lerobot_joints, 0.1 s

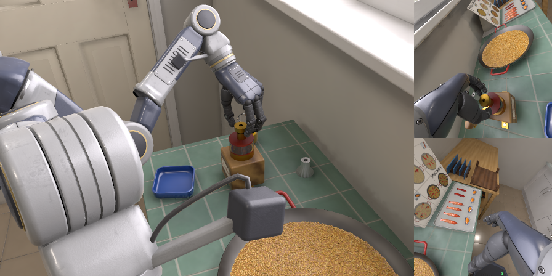R joints -54 83 65 108 -97 -87 44, 458 -257 279, 25 18 -95, -2 -98 -19, 96, tips 15 -12 123, 21 106 124, 4 106 125, -13 107 122, -28 104 102. L joints 12 50 31 76 14 -113 -73, 537 349 155, 0 0 -100, -71 70 0, 36, tips 14 -21 124, 24 -72 126, 6 -72 125, -10 -40 66, -22 -40 59. Torso joints 571. Base. Camera 481 -351 633, -3 81 -58, 100 -3 -8
{"right_j1.pos": -54.5, "right_j2.pos": 82.8, "right_j3.pos": 65.5, "right_j4.pos": 107.6, "right_j5.pos": -97.4, "right_j6.pos": -87.2, "right_j7.pos": 44.1, "right_grip.pos": 100, "right_thumb_x.pos": 14.9, "right_thumb_y.pos": -12.0, "right_thumb_z.pos": 123.1, "right_index_x.pos": 21.1, "right_index_y.pos": 105.6, "right_index_z.pos": 124.2, "right_middle_x.pos": 3.9, "right_middle_y.pos": 106.3, "right_middle_z.pos": 125.3, "right_ring_x.pos": -12.6, "right_ring_y.pos": 106.7, "right_ring_z.pos": 121.6, "right_little_x.pos": -28.1, "right_little_y.pos": 104.4, "right_little_z.pos": 102.2, "left_j1.pos": 11.8, "left_j2.pos": 49.9, "left_j3.pos": 31.4, "left_j4.pos": 75.8, "left_j5.pos": 13.8, "left_j6.pos": -113.1, "left_j7.pos": -73.4, "left_grip.pos": 37, "left_thumb_x.pos": 14.4, "left_thumb_y.pos": -21.4, "left_thumb_z.pos": 124.3, "left_index_x.pos": 24.3, "left_index_y.pos": -72.0, "left_index_z.pos": 125.7, "left_middle_x.pos": 5.9, "left_middle_y.pos": -72.2, "left_middle_z.pos": 124.9, "left_ring_x.pos": -10.2, "left_ring_y.pos": -40.3, "left_ring_z.pos": 65.7, "left_little_x.pos": -21.8, "left_little_y.pos": -39.6, "left_little_z.pos": 59.0, "t1.pos": 571.3, "forward.pos": 0.0, "left.pos": 0.0, "turn_left.pos": 0.0}

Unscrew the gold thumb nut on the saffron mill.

{"right_j1.pos": -54.5, "right_j2.pos": 82.8, "right_j3.pos": 65.4, "right_j4.pos": 107.7, "right_j5.pos": -97.5, "right_j6.pos": -87.3, "right_j7.pos": 44.0, "right_grip.pos": 100, "right_thumb_x.pos": 14.9, "right_thumb_y.pos": -12.0, "right_thumb_z.pos": 123.1, "right_index_x.pos": 21.1, "right_index_y.pos": 105.6, "right_index_z.pos": 124.3, "right_middle_x.pos": 3.9, "right_middle_y.pos": 106.3, "right_middle_z.pos": 125.3, "right_ring_x.pos": -12.6, "right_ring_y.pos": 106.7, "right_ring_z.pos": 121.6, "right_little_x.pos": -28.1, "right_little_y.pos": 104.3, "right_little_z.pos": 102.2, "left_j1.pos": 22.8, "left_j2.pos": 51.9, "left_j3.pos": 14.3, "left_j4.pos": 66.6, "left_j5.pos": 28.7, "left_j6.pos": -115.8, "left_j7.pos": -78.9, "left_grip.pos": 37, "left_thumb_x.pos": 14.5, "left_thumb_y.pos": -21.3, "left_thumb_z.pos": 124.3, "left_index_x.pos": 24.2, "left_index_y.pos": -72.7, "left_index_z.pos": 125.7, "left_middle_x.pos": 5.9, "left_middle_y.pos": -72.3, "left_middle_z.pos": 124.8, "left_ring_x.pos": -10.2, "left_ring_y.pos": -40.2, "left_ring_z.pos": 65.7, "left_little_x.pos": -21.1, "left_little_y.pos": -39.6, "left_little_z.pos": 58.3, "t1.pos": 571.0, "forward.pos": -0.1, "left.pos": 0.0, "turn_left.pos": 0.0}
